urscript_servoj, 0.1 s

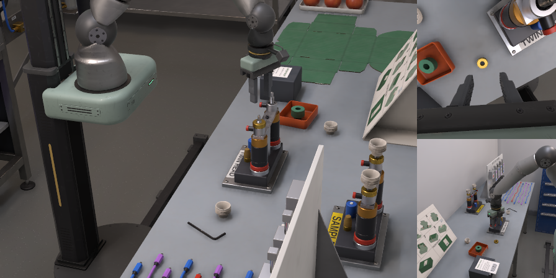R joints -30 33 -34 112 26 43 9, 509 21 139, 0 0 -100, -49 -87 0, 44. Torso joints 529. Base. Camera 940 -1644 999, -29 82 -50, 95 31 -4
servoj([-0.5286, 0.5677, -0.6021, 1.9633, 0.4605, 0.7495, 0.1617])
rq_move(154)
set_torso([0.529])
set_base([0.000, 0.000, 0.0000])

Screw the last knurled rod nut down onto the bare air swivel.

servoj([-0.4337, 0.6298, -0.4441, 1.9861, 0.4460, 0.6209, -0.1727])
